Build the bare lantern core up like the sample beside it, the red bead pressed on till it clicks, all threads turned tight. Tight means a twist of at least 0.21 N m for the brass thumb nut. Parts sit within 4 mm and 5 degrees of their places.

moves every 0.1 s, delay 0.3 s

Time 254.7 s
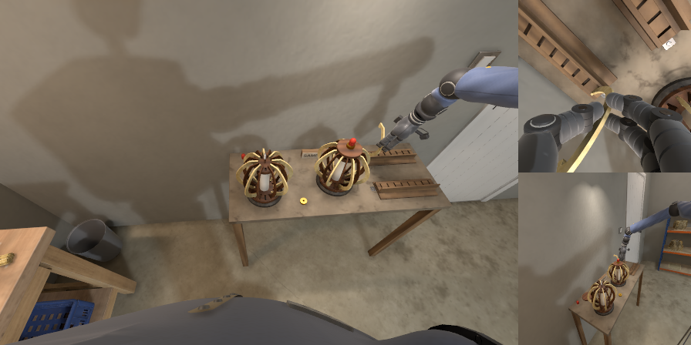C553 R641671426487596523431507428000t500488677i515510678m485509678e671538309 E508553

Rt500528483i500479489m500476487
Rt500525485m500476487
R499495499i500484492m500474486
R499492499t500524486
R499488499
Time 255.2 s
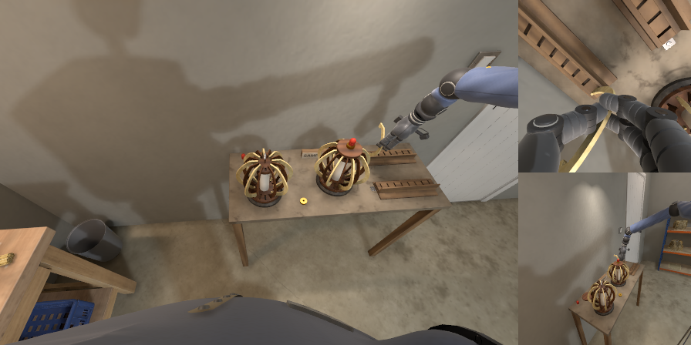C553 R641671426486596523431507428000t500493674i515502674m485509678e671538309 E508553

R499485498
R499481499
R499480499
R499481499e499491500
R500483499
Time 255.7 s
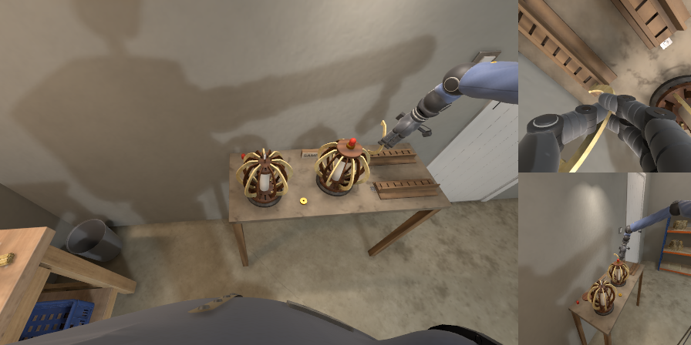C553 R641666425487596523431507428000t500493674i515501675m485508678e672536308 E508553

R499487499
R499492499499500500500
R499496499
hold
Rt500523487m500473485
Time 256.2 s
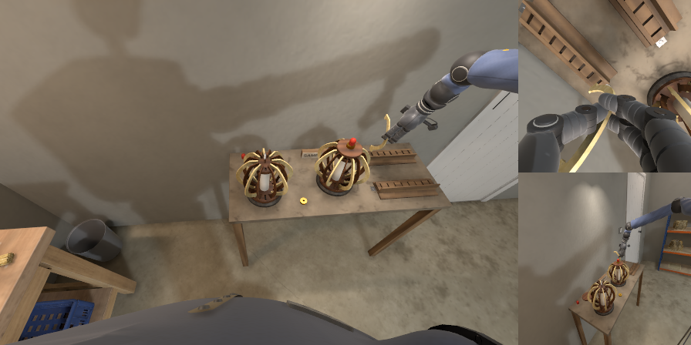C553 R641659425487596523431507428000t500493674i515501675m485508678e673531307 E508553

hold
R498497498t500521488i500487493m500476487
R494491498t500517491i500490495m500479489
R489483497t500515493i500492496m500481491
R480472495t500513495i500494497m500482492
R472464493500501500500t500512495m500483492
R464456493t500511495i500495498e497480499
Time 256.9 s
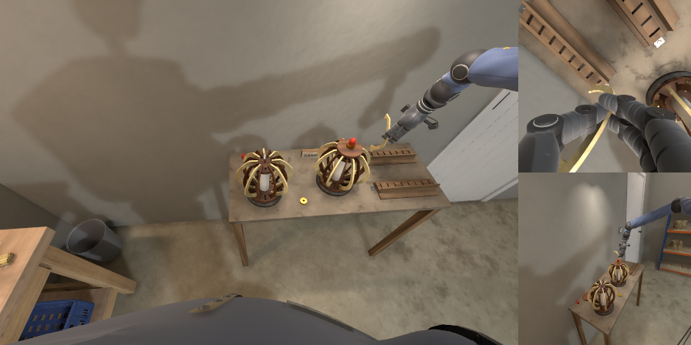C553 R640657425486597522431507428000t500493674i515501675m485508678e672530307 E508553

R460453491499501500500i500495498
R458451490499501500500t500510496i500496498m500483492
R457452490498502500500t500509496m500484492
R456453490e490476506
R455454488498501500500
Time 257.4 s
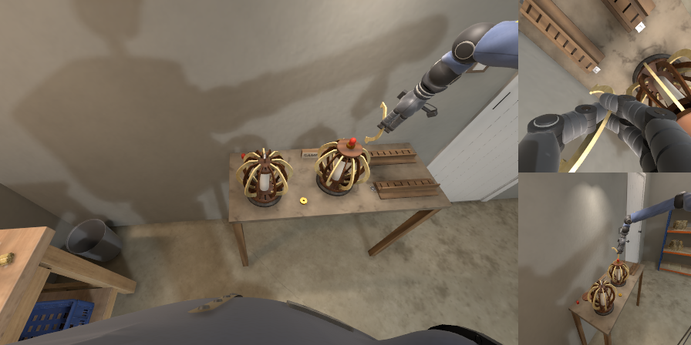C553 R626639422487596523430507429000t500492675i515502675m485509678e672521305 E508553

R453456485t500509496
R451460482498500499500
R449468478497500499500i500496498e486480510
R446475474e486483511
R445482470497499500500e488487510
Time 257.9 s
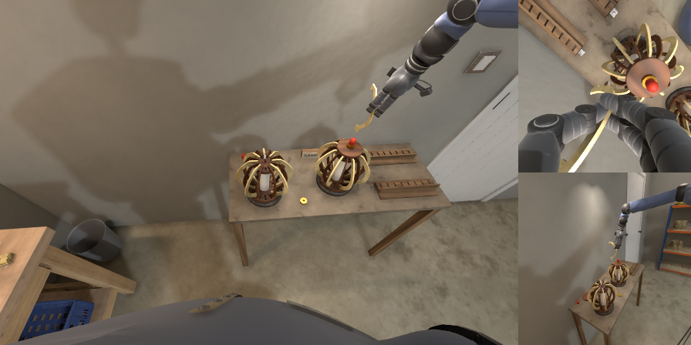C553 R604616416488597522428507431000t500492675i515503675m485509678e668509306 E508553

R445488467e487489511
R446494465497498500500
R445496465
R444498465498498500500
R444499465498498500500e479493520
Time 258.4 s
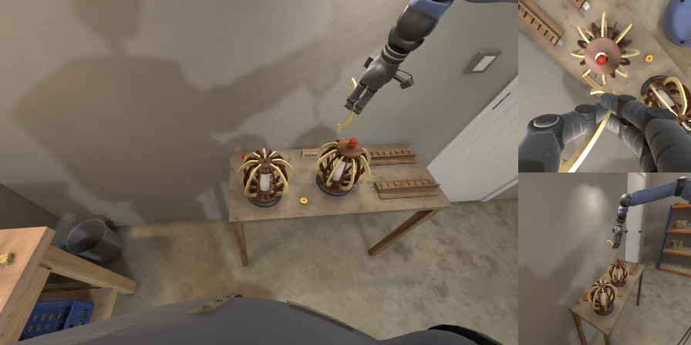C553 R578604403489598519428506431000t500492675i515503675m485509678e661500311 E508553

R444500465e476491521
R445501466498498500500e474494523
R445502466e472495524
R445503465498498500500t500508497e469495525
R446503465e467495525
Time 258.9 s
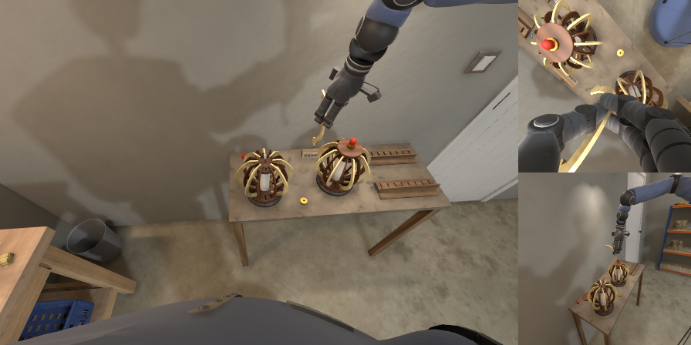C553 R550604385490598516430505429000t500492675i515503675m485509678e650495321 E508553

R447505466499498501500e465497525
R452507470
R459509474
R471514481499499500500
R482518489
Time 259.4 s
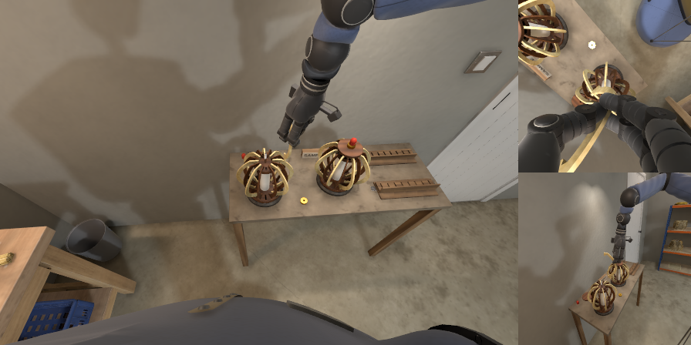C553 R523606368490598514432504427000t500492676i515503675m485509678e631490335 E508553

R492528494e495521513
R497538497e500527513
R500549499e501536515
R500557499e499544517
R499561499502500500500e499547517
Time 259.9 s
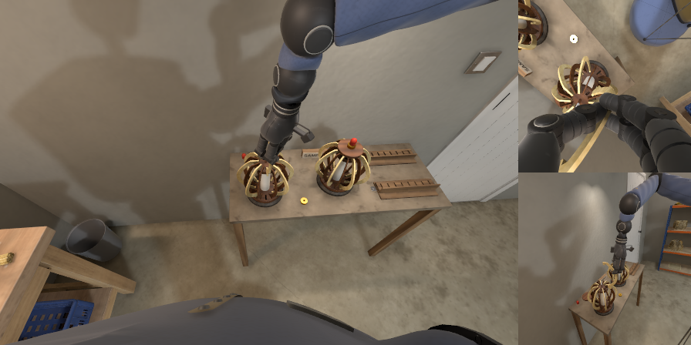C553 R510615360490599513433504426000t500492676i515503675m485509678e619494345 E508553

R499560501503500500500e498548515
R499554501504500501500e500545511
R499546501505500501500
R500533502505500500500
R499522501504500500500
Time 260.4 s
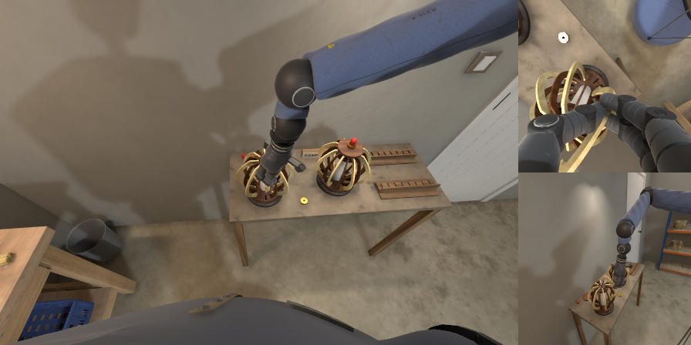C553 R510645360490598514433504426000t500492676i515503675m485509678e616515354 E508553

R498509500
R499502499
R499499499m500483491
hold
hold
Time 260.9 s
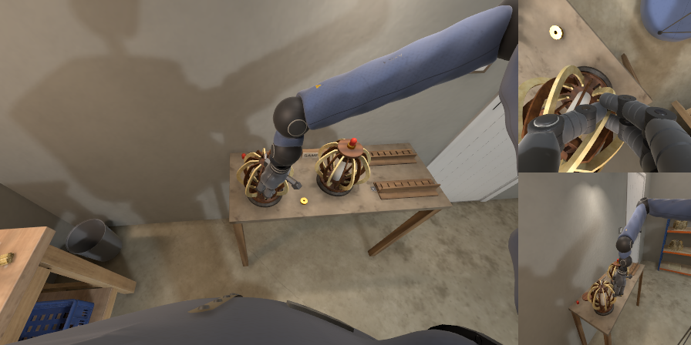C553 R510661361489597520433508426000t500492676i515503675m485509678e614529357 E508553

hold
hold
R499499500
hold
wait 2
R498499498500502499500
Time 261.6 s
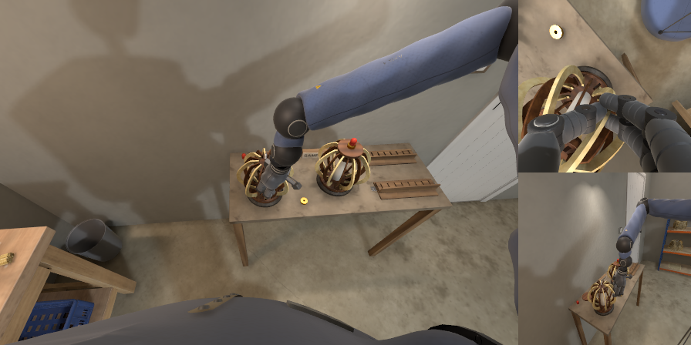C553 R510661361489597520433508426000t500491676i515503675m485508678e614529357 E508553

R498500498500503498500
R497499498500502498500
R498499499
hold
hold
hold
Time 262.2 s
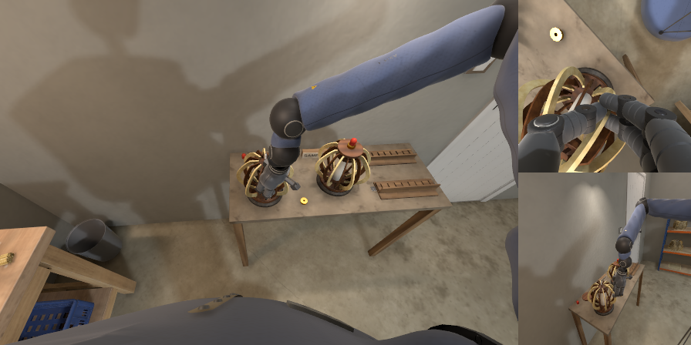C553 R510661361491597521431509428000t500491676i515503675m485508678e612529358 E508553

R499499499
R499500499
R500502498
R500503498
R499504499
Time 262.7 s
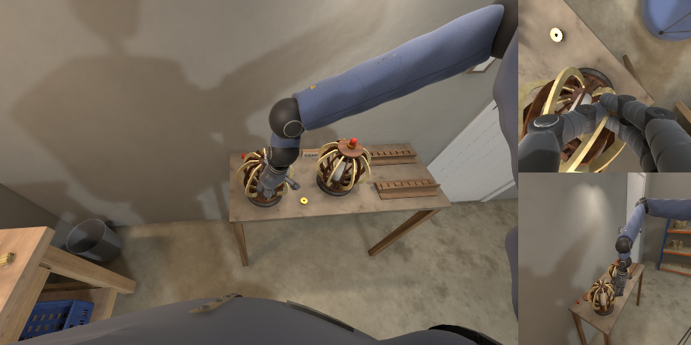C553 R510661361492598521431509428000t500491676i515503675m485508678e611529358 E508553

R499504500
R499503499
R498502499500500499500
R497501500
R497502500
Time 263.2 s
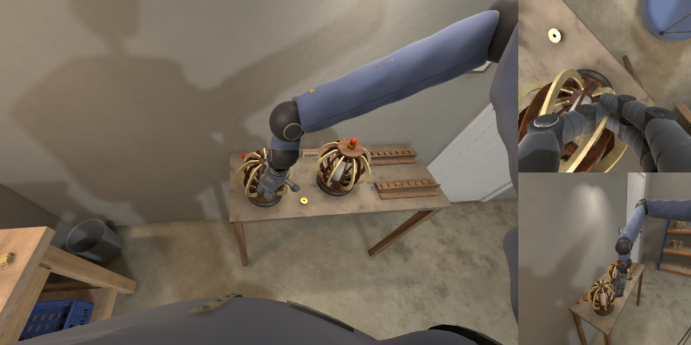C553 R510664361492598520431509428000t500491676i515503675m485508678e612531359 E508553

R498503499e500501500
R499504499
R499503499
R499503499
R499502499
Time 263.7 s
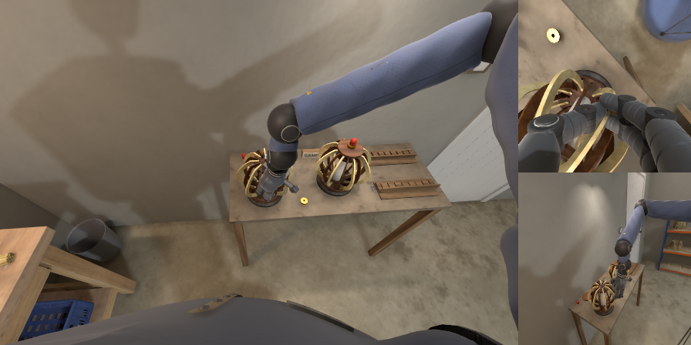C553 R510666361492598520431510428000t500491676i515503675m485508678e610531359 E508553

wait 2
Rt500506498i500497499m500487494
Rt500502499i500499499m500495498
Rt500499500i500501500m500501500
R498500499t500498500i500502500m500502500
Rt500497500i500504500m500503500
Rt500496500i500505500m500504499
R499499499
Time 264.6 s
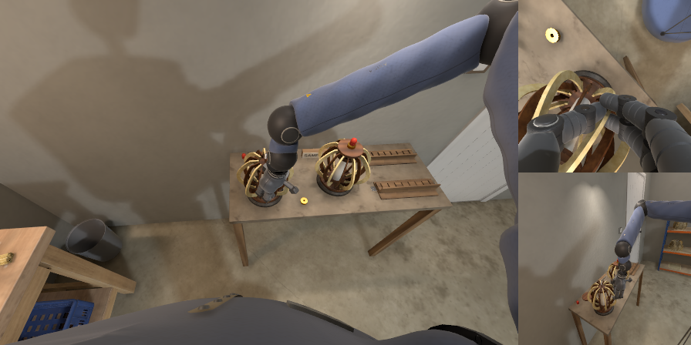C553 R510667361492598520431510428000t500490676i515503675m485509678e610532360 E508553

hold
Rt500498500i500504501
Ri500505502
Ri500505502
R498499499m500500501
R498498498i500502501
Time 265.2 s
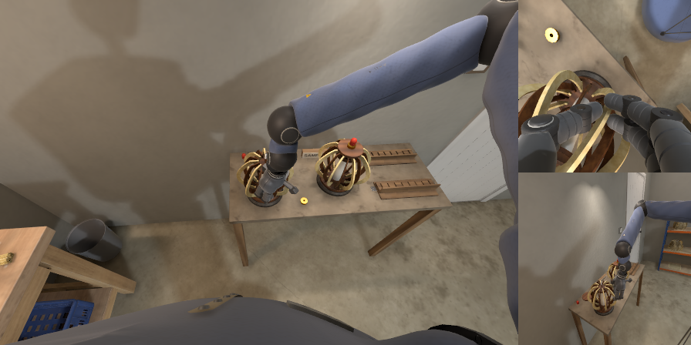C553 R510667361492598520431510428004t500485676i515509676m485514677e610532360 E508553

R499495492
R500491485
R500488479
R499487478
R494484485500501499500
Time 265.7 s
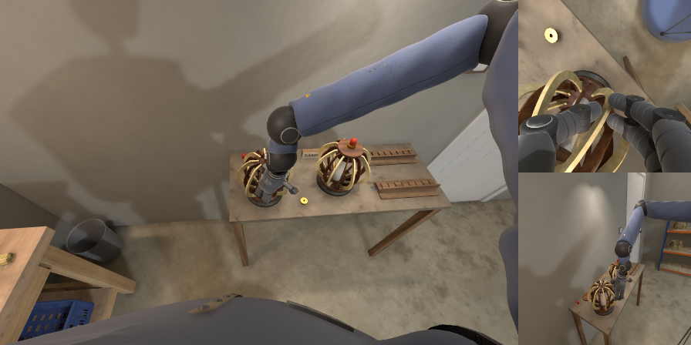C553 R510667360492598520432510428007t500484676i515514678m485514678e609532360 E508553

R488481496500503499500
R481477509499505499500e484479503
R475472520499506500500e481475502
R471469532498508500500
R470469540497508499500t500495500i500505500m500504499
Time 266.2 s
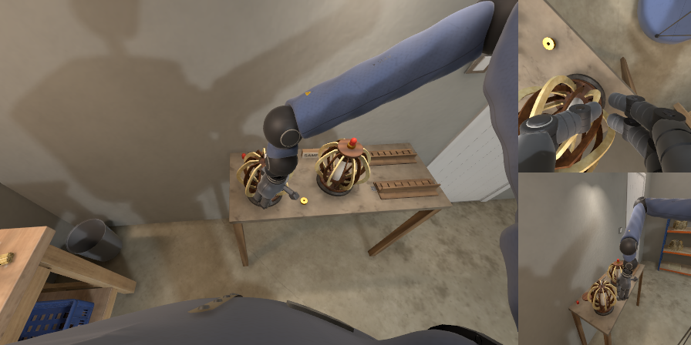C553 R508659353493598521430510429007t500484676i515514678m485514678e605527361 E508553

R471474547496508499500t500491500i500509500m500509499
R474480552496508499500t500496500i500504500m500504500
R481489556496509499500t500491500i500509500m500510500e482500505
R486497557496509499500t500496500i500505500m500505500e484503505
R494507557496509500500t500488500i500512500m500512500e485512506
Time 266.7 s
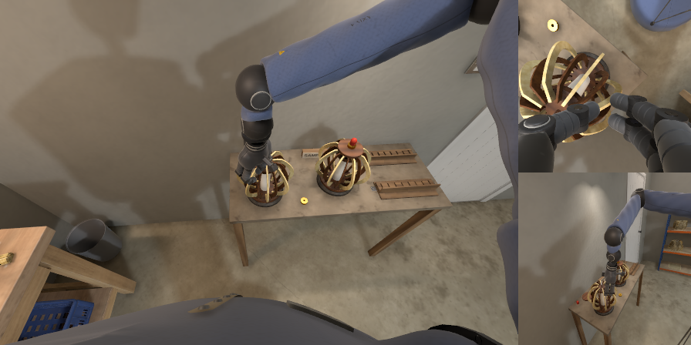C553 R495645370497598517422508438015t500480676i515518678m485517678e594516362 E508553

R499515556496510500500t500496500i500504500m500504500e487520507
R505523554497510500500t500490500i500510500m500510500e489524507
R508531550497510500500t500496500i500504500m500504500e488529507
R511537546497509500500t500489500i500512500m500512500e488533507
R513541542498508500500t500483500i500517500m500517500e487537507
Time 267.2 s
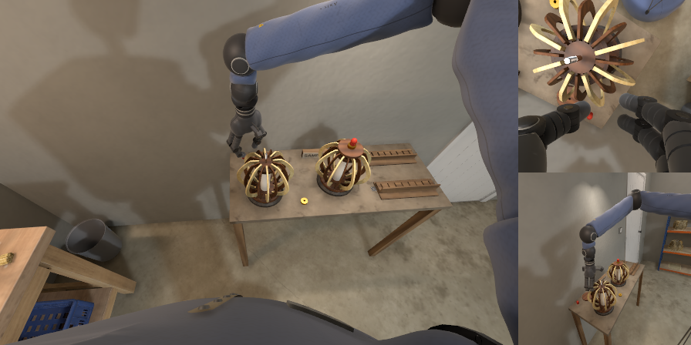C553 R489646400500600508412503452038t500469676i515529678m485529678e586519365 E508553

R516545536499507500500t500477500i500524500m500524500e491536505
R518549531499506500500t500474500i500526500m500526500e492538504
R521550527500504500500t500482500e494539503
R521550523500503500500e495538502
R518547517501502500500e494536501
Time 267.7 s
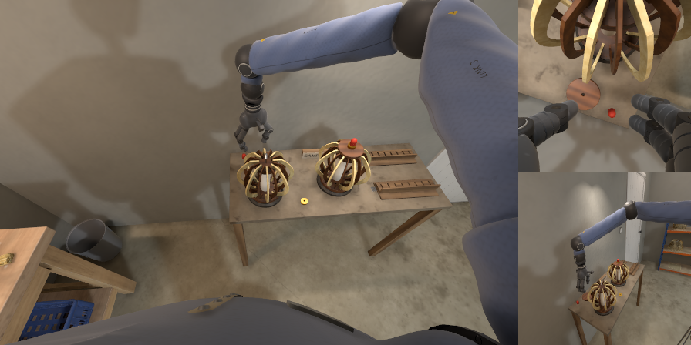C553 R496665423500600501406500466076t500450677i515548678m485548678e579535368 E508553

R513541511e494532500
R508529507502501500500
R504523501
R501510499
hold
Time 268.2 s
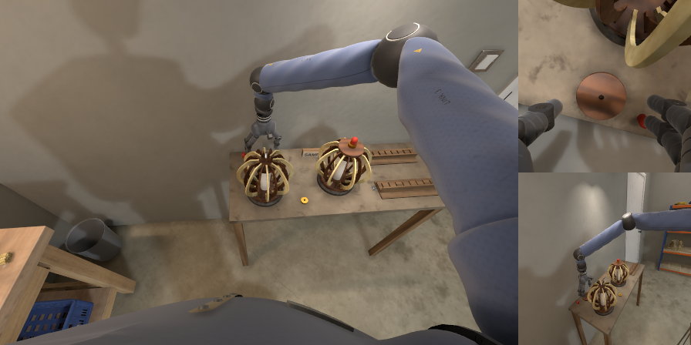C553 R505689435499600499404499471112t500432677i515566678m485566678e575551369 E508553

hold
R499499499
R499498500t500501500i500499500m500499500
R499492500
R499486501t500499500i500501500m500501500
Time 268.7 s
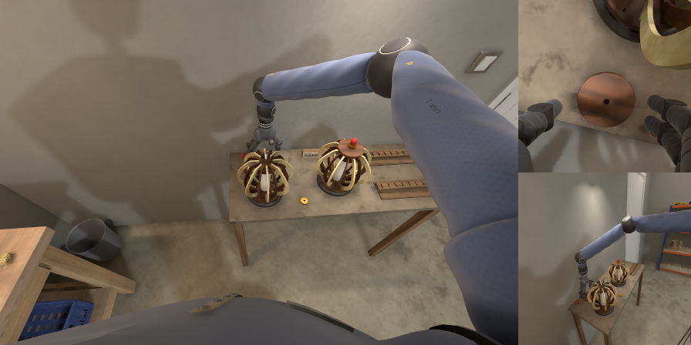C553 R507695436499600500404499472112t500432677i515566678m485566678e576556369 E508553

R499484499t500499500i500501500m500501500
R498487497
R496495498
R496505501
R497512501
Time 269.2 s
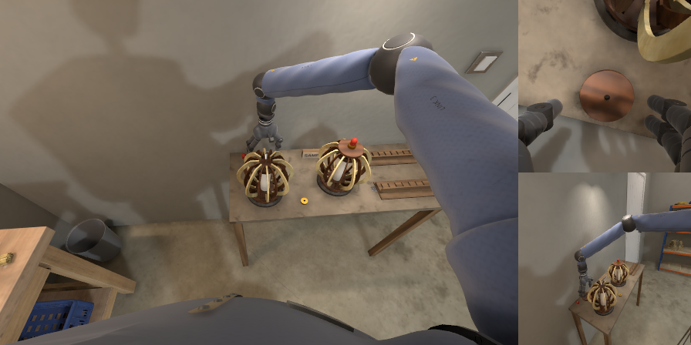C553 R507691436499600500404499472112t500432677i515566678m485566678e577553369 E508553

R498514501
R499509500
hold
hold
hold
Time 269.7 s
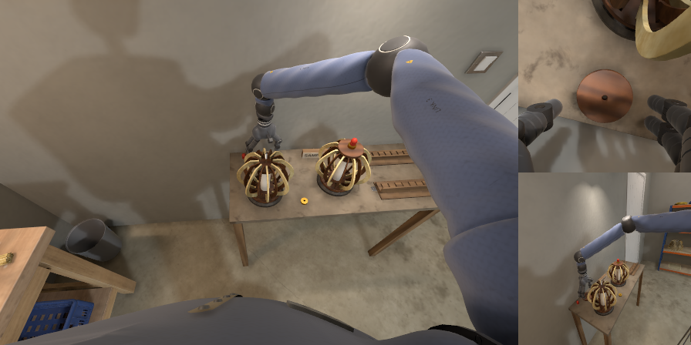C553 R506694436499600500404499472112t500432677i515566678m485567678e575556369 E508553

R499504498t500501500m500499500
R499510498t500503500i500498500m500498500
R499515498t500505500m500497500e491511500
R499515499t500502500m500498500
R499514499t500504500i500497500m500496500
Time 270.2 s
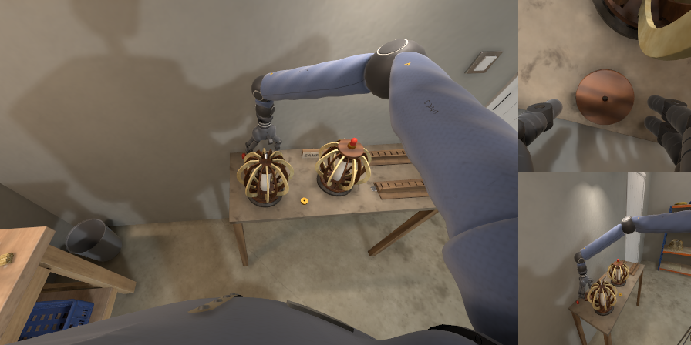C553 R506696436499600500404499472112t500432677i515566678m485567678e574557369 E508553

R499512498t500498500i500500499m500499500
R499507499t500499500i500499500m500501500
R499503499i500501500m500501500
Rm500501500
hold
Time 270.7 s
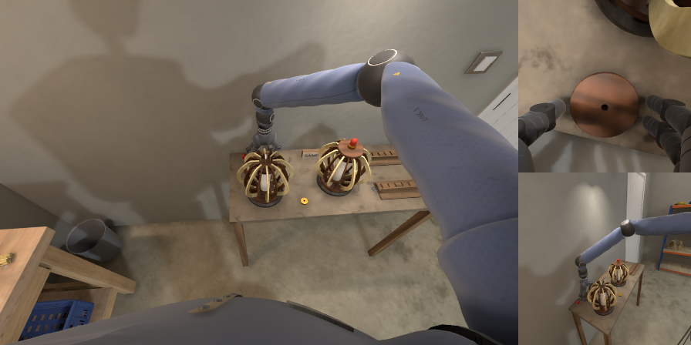C553 R506704436499600500404499472104t500436677i515564678m485563678e572562368 E508553

hold
R499500499
R499501499
R499501499t500505500i500495500m500495500
hold
Ri500495500m500495500
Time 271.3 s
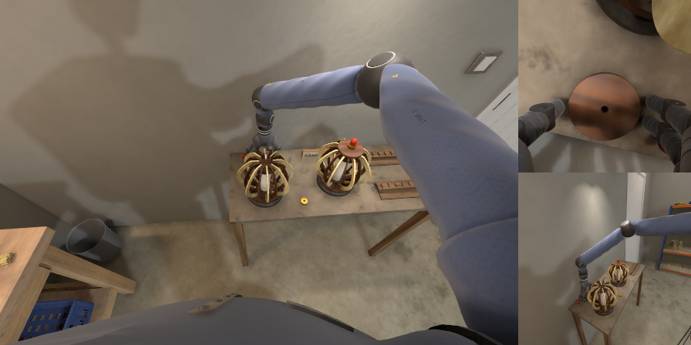C553 R506705436499600500404499472107t500435677i515564678m485564678e572563368 E508553

Rt500502500i500495500m500495500
R500501499i500495500m500495500
Rt500502500i500495500m500495500
R500502499t500503500i500494500m500495500
Rt500504500i500494500m500499500
Rt500499500
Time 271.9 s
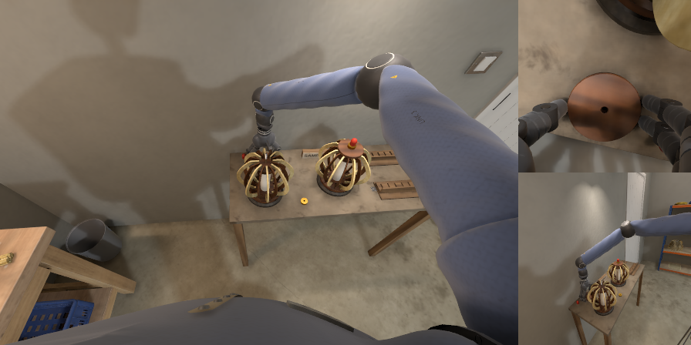C553 R506706436499600500404499472096t500440677i515559678m485558678e572564369 E508553

Rt500501500i500498500m500498500
Rt500505500i500495500m500495500
Rt500510500i500493500m500492500
Rt500511500i500491500m500491500
Rt500511500i500490500m500490500
R499502498t500511500
Rm500490500
Ri500490500
R500501499
R500499499
R500493498500499500500
R499486497500498500500
R498476496500497500500
R495467494500495500500
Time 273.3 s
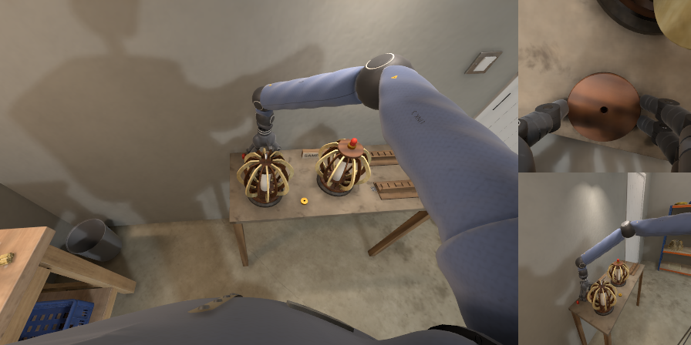C553 R506706436499600500404499472091t500441676i515555678m485555678e572564368 E508553

R488462494500493500500
R478463493499492499500
R471462493499492499500e479476503
R471457494500493500500
R480453495500493500500
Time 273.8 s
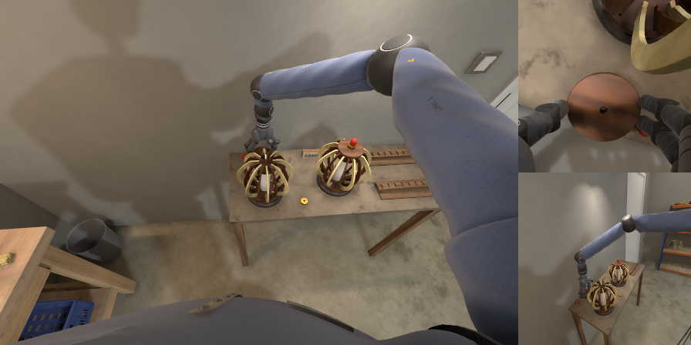C553 R502691434499600500407499463091t500441676i515555678m485555678e575555369 E508553

R493451496499493500500
R503452495499492500500e503467498
R508453492499491500500e510464496
R507455483500490500500
R503458471500490499500
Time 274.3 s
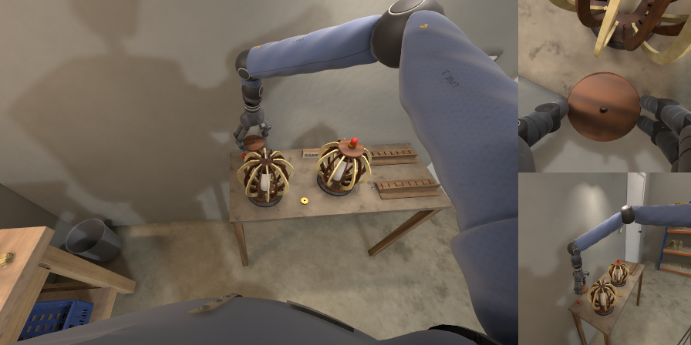C553 R494668431499600500413499451091t500441676i515555678m485555678e572539369 E508553

R500460461499491499500
R497463454499492500500
R497468454499493500500e517476492
R497474457499494500500
R496480466498495500500
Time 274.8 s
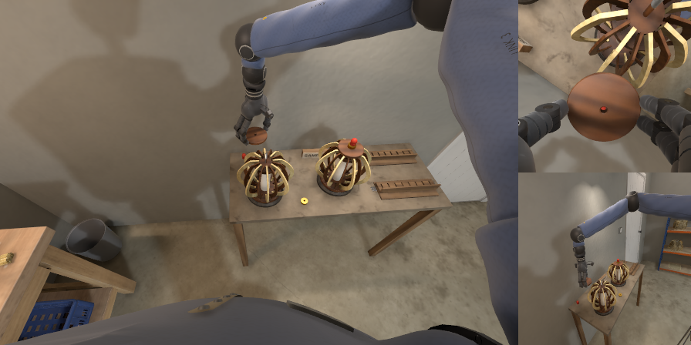C553 R496647418499600500422500437091t500441676i515555678m485555678e581520366 E508553

R497487476498497500500
R498492486499498500500
hold
R499499497
hold
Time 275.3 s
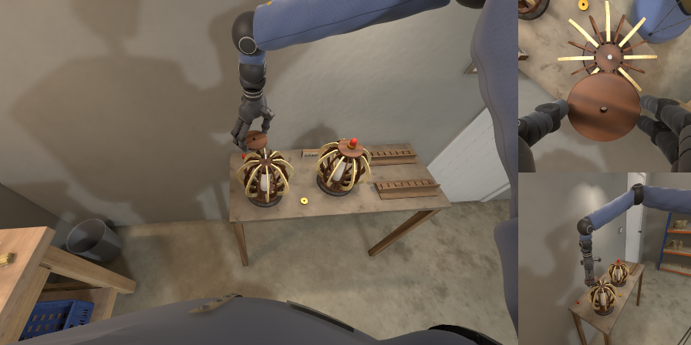C553 R495636401499600500428499431091t500441676i515555678m485555678e588511362 E508553

R498499498499500499500
hold
hold
R503498495
R508497490
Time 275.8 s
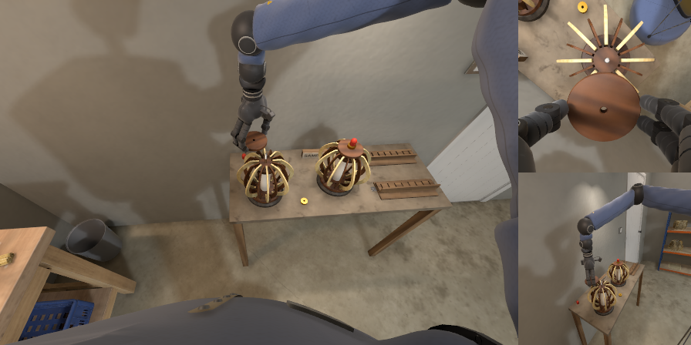C553 R495636400500600499429499430091t500441676i515555678m485555678e588510362 E508553

R514497485
R517498481
R518500479e522498493
R517501480
R512504485
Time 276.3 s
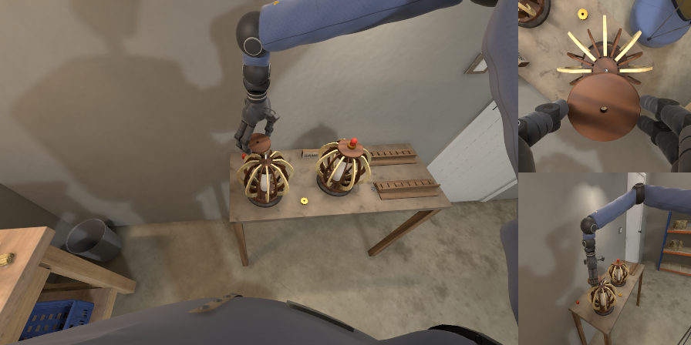C553 R499636396500600499429499430091t500441676i515555678m485555678e592509361 E508553

R506505491
R501504496
hold
hold
hold
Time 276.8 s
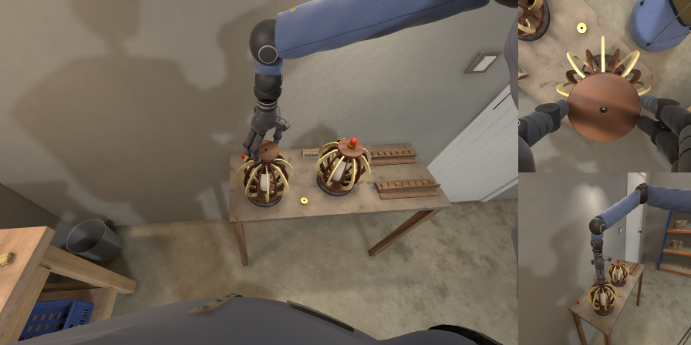C553 R506638389500600499429499430091t500441676i515555678m485555678e600509359 E508553

R500499498
R500500498
R500501499
R499502499
R499502499
R498502499
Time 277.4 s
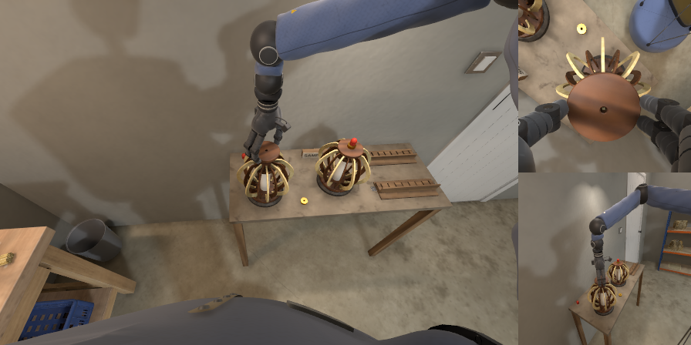C553 R506638388500600499429499430091t500441676i515555678m485555678e601510358 E508553

R498502499
R499504499
R499505499
R499505499
R499504499
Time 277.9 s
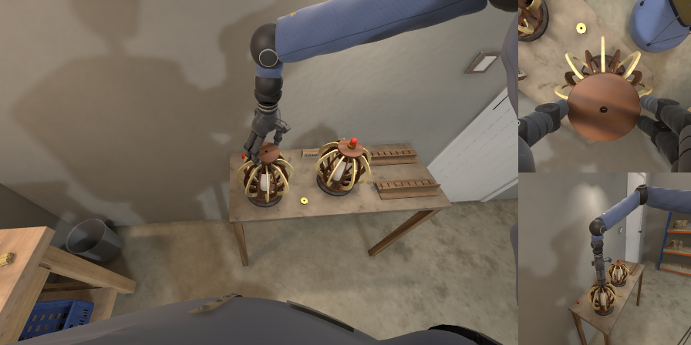C553 R506640388500600499429499430091t500441676i515555678m485555678e601511359 E508553

R499504499
R499504499
R499504499
R499504499
R499504499
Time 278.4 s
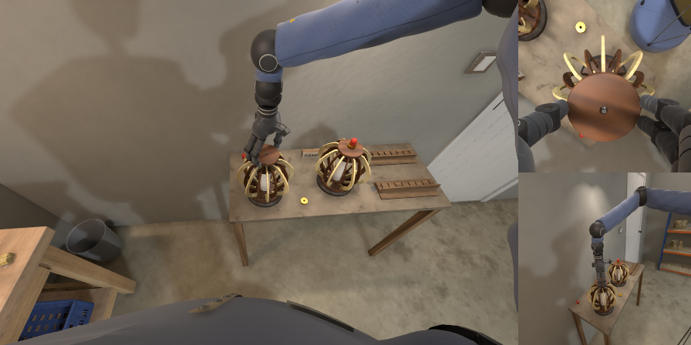C553 R506643388500600499429499430091t500441676i515555678m485555678e601513359 E508553

R499505499
R499505499
R499505499
R499499499
hold
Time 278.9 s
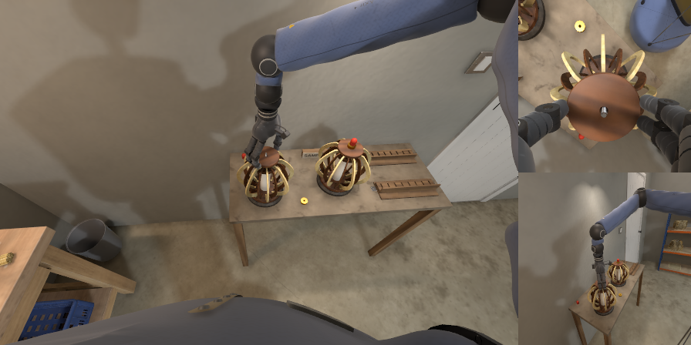C553 R506646388500600499429499430091t500441676i515555678m485555678e600515360 E508553

hold
hold
hold
hold
hold
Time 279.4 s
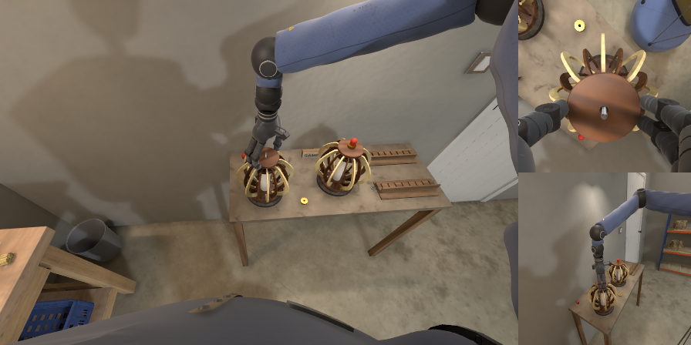C553 R506647388500600499429499430091t500441676i515555678m485555678e600516360 E508553

R498499499
R498501499
R498503499
R498503499
R499503499
R499503499
R499502499
hold
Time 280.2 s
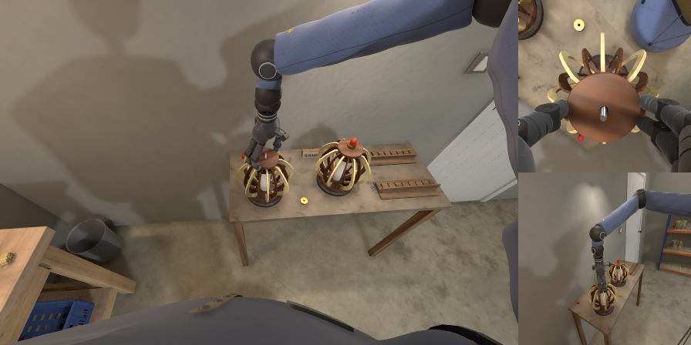C553 R506648388500600499429499430091t500441676i515555678m485555678e600517361 E508553

hold
Rt500508500i500494500m500494500
Rt500502500i500498500m500498500
Rt500499500i500501500m500501500
Rt500498500i500502500m500502500
Rt500497500i500504500m500504500
Rt500496500i500505500m500506500
Rt500493500i500509500m500509500
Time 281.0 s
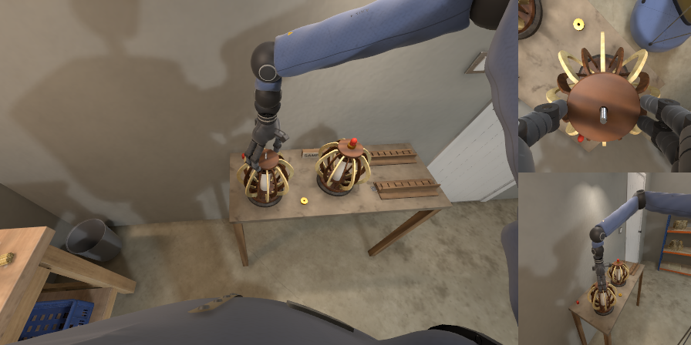C553 R506649388500600499429499430094t500440676i515556678m485556678e600518361 E508553

Rt500495500i500507500
Rm500504500
hold
hold
hold
